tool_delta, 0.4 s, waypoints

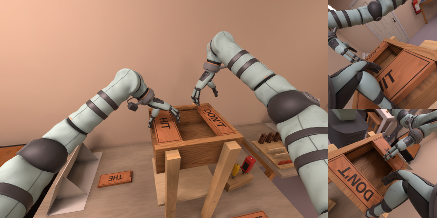R 181 239 490, 38 92 8, -90 39 -18, 72, tips 13 -3 104, 17 82 106, 4 81 105. L 2 302 400, 8 100 -3, -98 8 -19, 81, tips 12 16 100, 18 -94 101, 3 -94 103. Base. Head -10 30. Camera 1581, 0 51 86, 100 0 0

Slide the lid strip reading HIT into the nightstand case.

R500501499500500500499t500500500i500499500m500500500 L501499485531500501500t500500500i500500500m500501500 B500500500
